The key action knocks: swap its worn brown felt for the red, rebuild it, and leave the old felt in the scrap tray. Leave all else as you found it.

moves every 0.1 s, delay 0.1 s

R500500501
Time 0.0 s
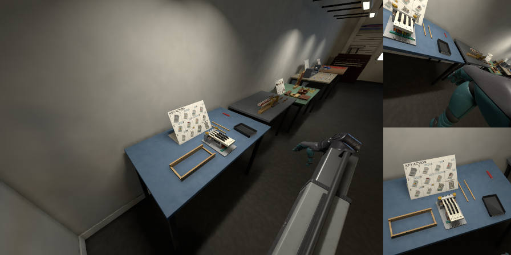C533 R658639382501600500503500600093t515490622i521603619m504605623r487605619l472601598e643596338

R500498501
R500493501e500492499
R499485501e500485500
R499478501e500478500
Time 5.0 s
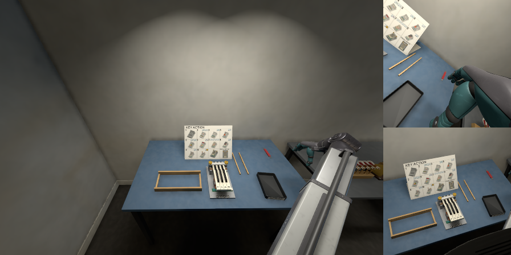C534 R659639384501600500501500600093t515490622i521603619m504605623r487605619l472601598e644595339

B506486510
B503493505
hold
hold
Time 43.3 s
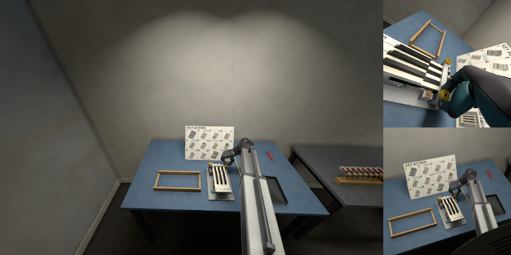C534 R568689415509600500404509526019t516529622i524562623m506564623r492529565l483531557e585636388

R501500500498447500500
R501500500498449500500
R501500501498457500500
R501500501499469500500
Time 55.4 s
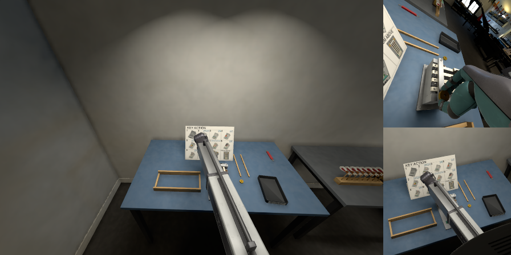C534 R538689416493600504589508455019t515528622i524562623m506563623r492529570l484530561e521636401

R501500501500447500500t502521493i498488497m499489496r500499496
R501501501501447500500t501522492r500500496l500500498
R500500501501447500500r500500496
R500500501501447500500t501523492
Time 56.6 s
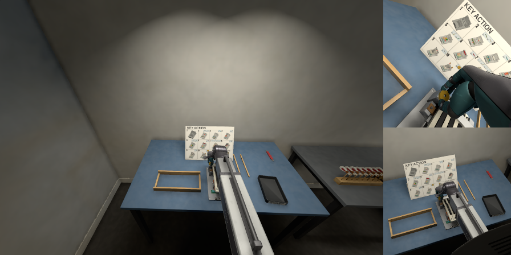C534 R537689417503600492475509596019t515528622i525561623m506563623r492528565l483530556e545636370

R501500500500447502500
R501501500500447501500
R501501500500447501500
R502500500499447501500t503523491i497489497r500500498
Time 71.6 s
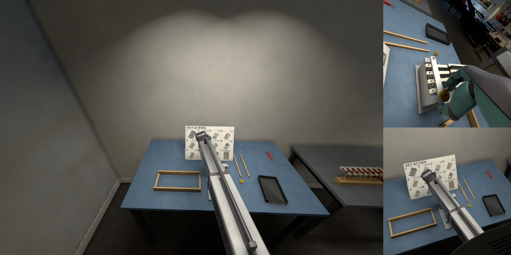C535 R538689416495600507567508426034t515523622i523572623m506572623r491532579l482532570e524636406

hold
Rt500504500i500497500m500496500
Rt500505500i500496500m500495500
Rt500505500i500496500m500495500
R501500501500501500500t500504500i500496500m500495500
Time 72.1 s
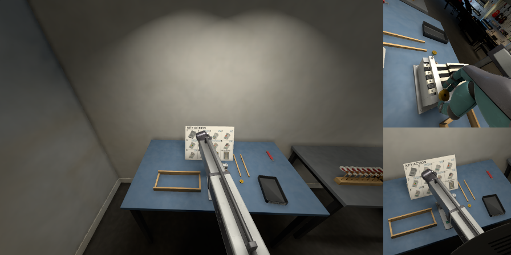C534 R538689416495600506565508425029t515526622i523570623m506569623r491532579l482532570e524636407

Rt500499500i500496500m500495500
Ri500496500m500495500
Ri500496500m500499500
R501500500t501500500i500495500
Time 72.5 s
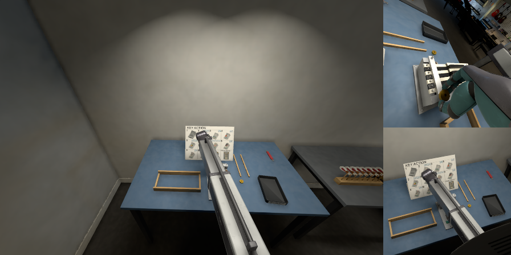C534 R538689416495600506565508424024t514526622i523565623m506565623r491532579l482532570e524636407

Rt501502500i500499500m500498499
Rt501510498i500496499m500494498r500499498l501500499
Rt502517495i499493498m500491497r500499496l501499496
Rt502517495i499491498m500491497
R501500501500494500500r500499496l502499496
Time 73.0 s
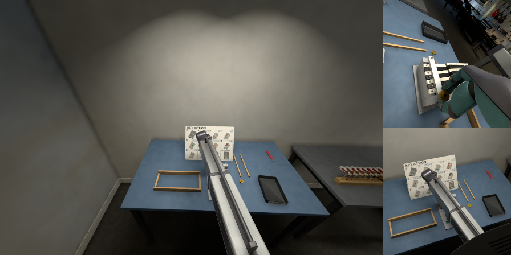C534 R538689416495600506565508424021t515528622i524563623m506563623r492531577l482532569e524636407

R501500501500484500500m499491497r500499496l502500496
R502500501500471500500r500499496l501500496
R501500501500458501500r500499496l501499496
R501500501500450500500t502517494i498491497r500499496l500499496
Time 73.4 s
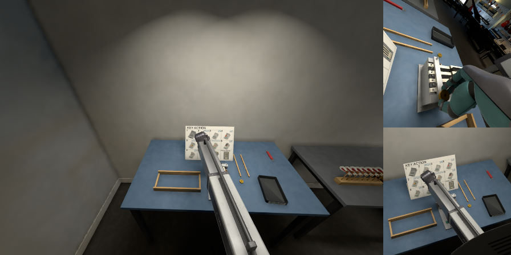C534 R538689416494600504580508441020t515528622i524563623m506562623r492530573l484531563e522636403

R501500502500448500500t502519493i498489497m500490496r500499496l500500496
R501500502501447500500t501522492m500489496r500499496
R500500501501447501500t501523491i498488497m500489495r500499496
R500500501501447500500r500500496l500500499
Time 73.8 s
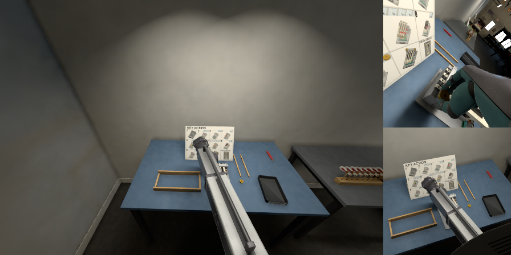C534 R537689412492600498599508511019t515528622i524563623m506562623r492529568l483531558e519636382

R500500501501448500500
R500500501501447501500
R500500501500447501500t501522492r500500497
R500500500500448501500
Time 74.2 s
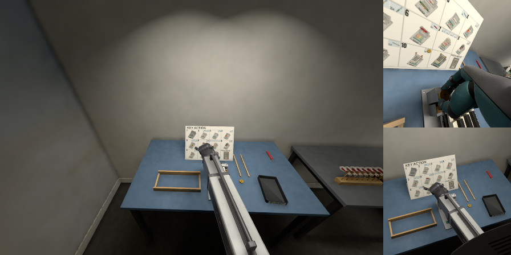C534 R538689417496600493564508577019t516529622i523563623m506562623r492529566l483531557e529636372

R500500500500448502500
R500500500500448502500
R500500500500448502500
R500500500500448502500
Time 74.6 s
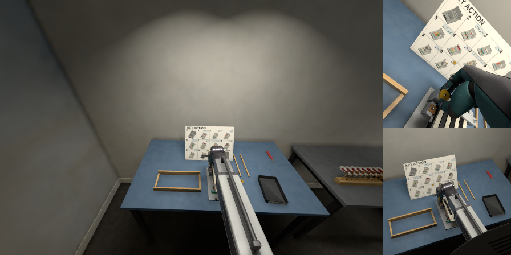C534 R538689416503600492493508599019t516529622i523564623m506562623r492528564l483531557e543636369

R500500500500448502500
R500500499500447502500
R501500499499447502500t500521492
R501500499499447501500
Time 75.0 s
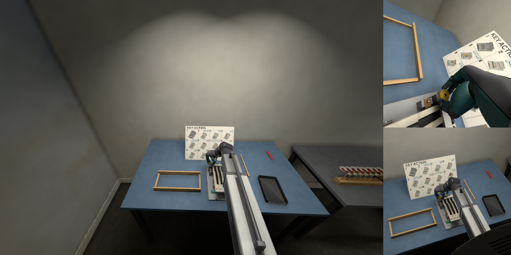C534 R538689416508600496427508568019t516529622i523564623m506562623r492528564l483531557e555636378

R501500499499447501500
R501500499498447501500
R502500500498447500500
R502500500498447500500
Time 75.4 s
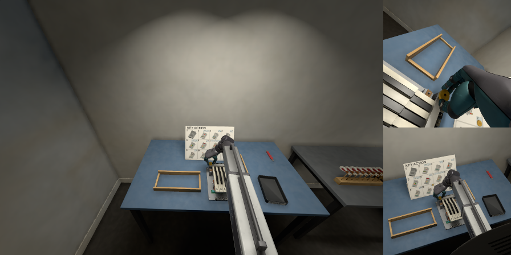C534 R537689416508600502400508498019t515529622i523564623m506562623r492528564l483531557e559636395

R502500500498447500500
R502500500498453500500
R502500500499463500500
R502500500499476500500
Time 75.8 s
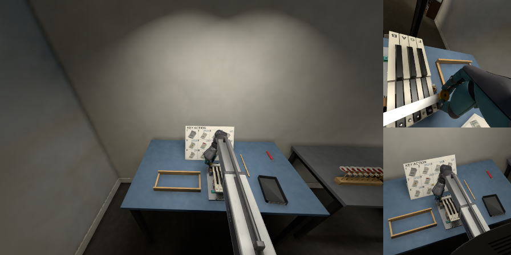C534 R536689412505600507428509431019t515529622i523564623m506562623r492528564l483531557e551636405

hold
Rt500517494i499489497m500489496l501500500
Rt500515495i499490497m500491496
Rt501518494i499489497m499489496
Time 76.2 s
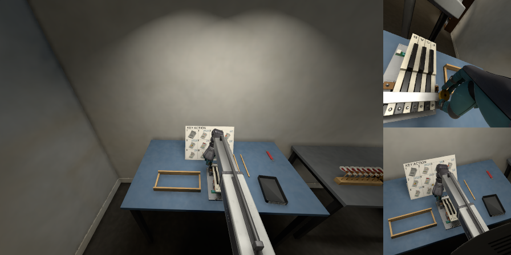C534 R538689416504600507444508418019t514529622i524563623m506563623r492528564l483531557e549636412

Rt501509497i499495499m499494498r500500499
Rt501500500i499500500m499500500r500500501l500500501
Ri499501500m501501500r500500501
Rt501500500i500501500r499500500
Rt500499500i500501500m501501500r500500499
Ri500501500
Rt500495500i500505500m500505500r500501500
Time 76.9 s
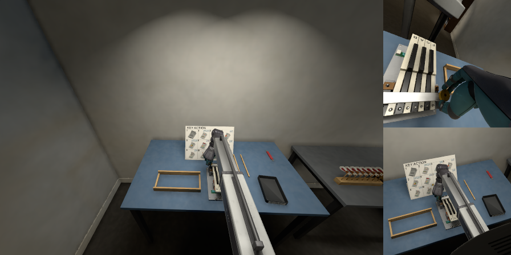C534 R538689416504600507444508418024t514527622i524566623m507565624r492528565l483531557e549636413

Rt501495500i500506500m499509499r499501505l500499505
Rt501497500m499509499r499501506l500501508
Rm500504499r500500504l500500506
Rm500499500r500500505l500502508
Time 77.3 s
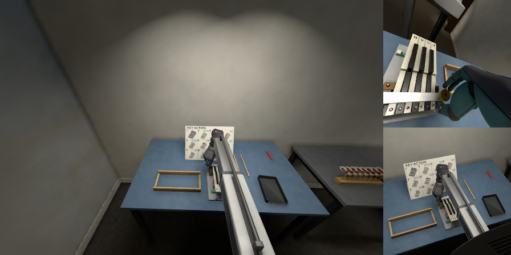C535 R538689416504600507444508418035t515522622i524571623m506574623r492529570l482530562e549636413

Rr500500504
R501500501500505500500
R500499501500515500500r500501502
R500498501500529500500r500501502l500501502
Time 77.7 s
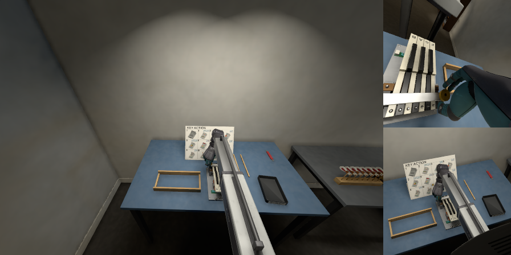C535 R538689416505600507439508421034t515523622i524572623m506572623r492529576l482532568e549636412

R500498501500542500500l500501502
R500499500500550500500r499501501l500501502
R501500500500552500500
R501500501501553501500
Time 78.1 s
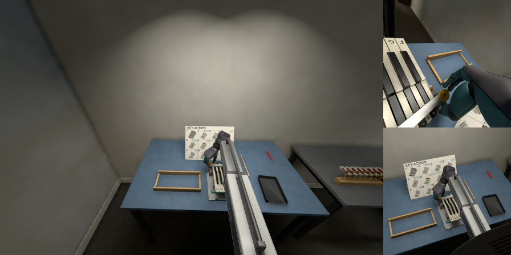C535 R537689416508600502405509470034t515523622i524572623m506572623r491531578l482532570e557636404

R501500501501553501500
R500500501501553500500
R500499501501553500500
R501499501501553500500
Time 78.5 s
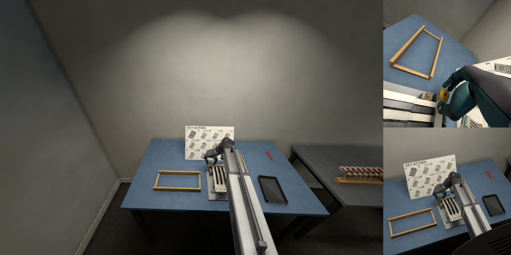C534 R538689416508600496411508545034t515523622i524572623m506572623r491531578l482533570e559636387

R501500501501552500500
R501500501501552499500
R501500500501553499500
R501500500501553499500
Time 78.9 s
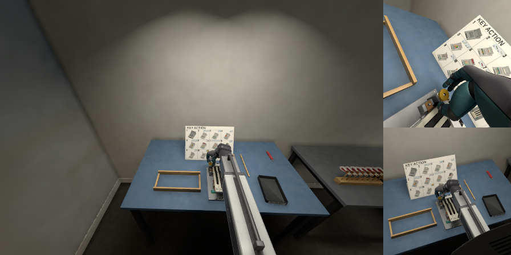C534 R538689416503600492467508594034t515523622i524572623m506572623r491531578l482533570e551635372

R501500501501552499500
R501500501500553498500
R501500501500553498500
R501499501500553498500
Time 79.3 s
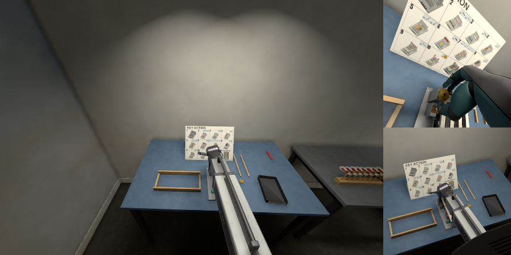C534 R538689416496600492541509591034t515523622i524572623m506572623r491531578l482533570e537635368

R501499500500553498500
R501500500500553499500
R501500500500553499500
R501500500499553499500
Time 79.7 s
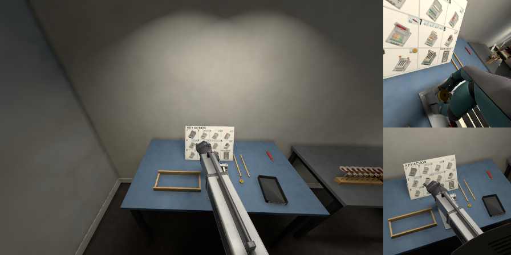C534 R538689416492600498593508537034t515523622i524572623m506572623r491531578l482533570e524636378

R500499500498553499500
R500500500498553499500
R500500500499553499500
R501500500499547500500
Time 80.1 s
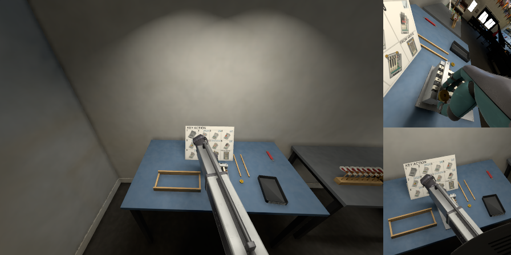C534 R537689412493600504592508462034t515523622i524572623m506572623r491531578l482533570e518636390

R501500500499536500500
R501501500498523500500
R500501500498511500500
R501500501
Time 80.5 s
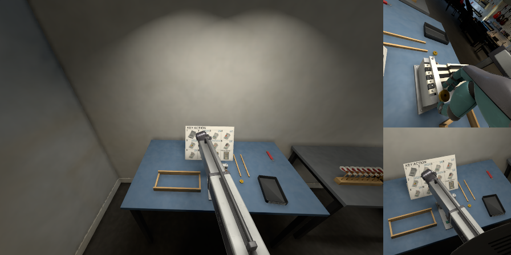C534 R538689416495600506566507425034t515523622i524572623m506572623r491531578l482533570e524636406

hold
hold
Rt500504500i500496500m500497500
Rt500505500i500495500m500495500
Rt500505500i500495500
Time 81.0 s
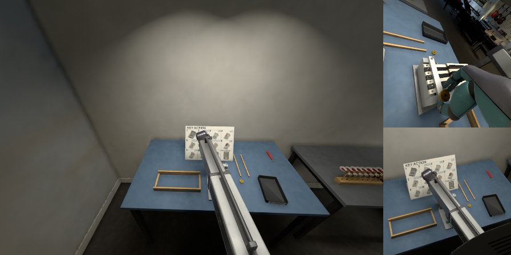C534 R538689416495600505565507424031t515524622i524570623m506570623r491531578l482533570e524636408

Rt500505500i500495500m500495500
Rt500499500i500495500m500495500
Ri500494499m500495500
Ri500494499m500495500
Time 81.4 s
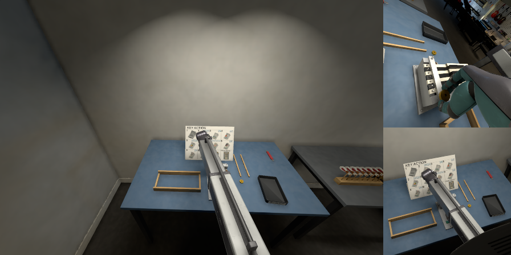C534 R537689412495600505565507425023t515526622i524564623m506565623r491531578l482533570e522636403

Rt500502500i500499500m500499500
Rt501511497i499497499m500496498r500500498l501499499
Rt502520494i498492498m500492496r501499496l501499497
Rt502524492i498488497m500488495l502499496
Rt502522492r500499496l502499496
R501500500501495500500i498488497m499488495r500499496l502500496
